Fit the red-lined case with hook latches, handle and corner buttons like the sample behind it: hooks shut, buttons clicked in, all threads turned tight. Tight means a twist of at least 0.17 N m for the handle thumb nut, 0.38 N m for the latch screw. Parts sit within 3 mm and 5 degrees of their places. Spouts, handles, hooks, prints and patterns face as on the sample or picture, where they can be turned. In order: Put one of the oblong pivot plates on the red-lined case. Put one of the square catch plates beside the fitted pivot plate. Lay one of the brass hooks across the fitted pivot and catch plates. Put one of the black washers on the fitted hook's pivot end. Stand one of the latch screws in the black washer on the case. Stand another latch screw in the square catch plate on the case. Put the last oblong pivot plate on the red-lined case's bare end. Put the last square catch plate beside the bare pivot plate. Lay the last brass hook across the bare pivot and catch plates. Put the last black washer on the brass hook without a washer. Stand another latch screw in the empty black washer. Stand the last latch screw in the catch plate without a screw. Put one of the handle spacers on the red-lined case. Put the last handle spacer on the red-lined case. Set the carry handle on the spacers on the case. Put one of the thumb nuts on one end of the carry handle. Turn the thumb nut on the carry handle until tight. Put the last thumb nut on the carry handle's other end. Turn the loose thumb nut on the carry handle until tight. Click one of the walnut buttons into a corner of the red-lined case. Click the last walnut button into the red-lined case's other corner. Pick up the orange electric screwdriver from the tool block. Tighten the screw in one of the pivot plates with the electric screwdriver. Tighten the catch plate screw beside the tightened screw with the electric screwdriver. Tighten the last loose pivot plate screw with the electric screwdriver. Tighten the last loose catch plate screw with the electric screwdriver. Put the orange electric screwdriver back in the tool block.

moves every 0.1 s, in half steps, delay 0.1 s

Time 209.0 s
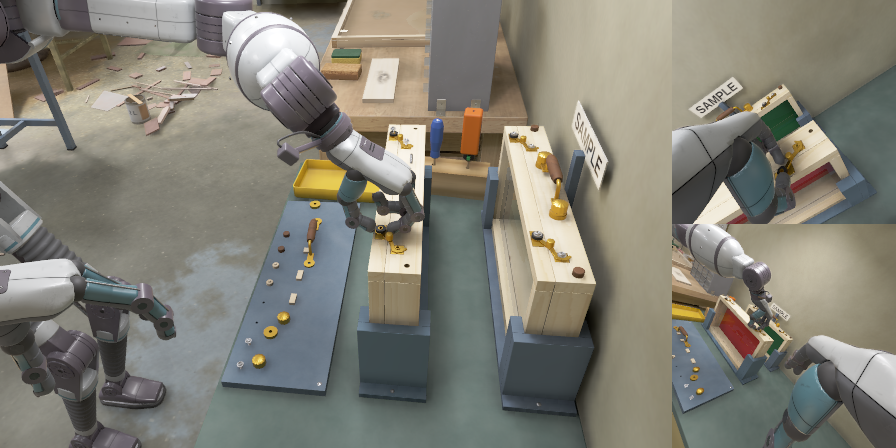C538 R429608340528596510590470532119t521486652i530630654m506630655e281555321 L511633416500600500401500515006t524461633i526423636m509446592e439582527

Lm500500502
hold
Lt500499500i500501499
L500492500t500498500i500503499m500500499
L500482500t500499500i500501500m499500500
L500470500t500499500i500501500
L497462500m500500501
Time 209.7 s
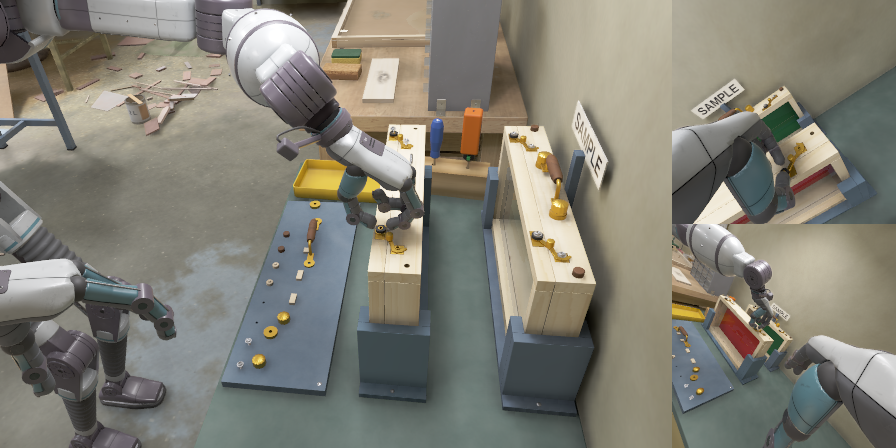C538 R430609340528596510590470532119t521486652i530630654m506630655e281555321 L511630416500600500401500515003t524459633i526424635m508446593e439581527

L479454501
L455450505
L426462511e505482534
L404476513e505488540
L391488515e504496535
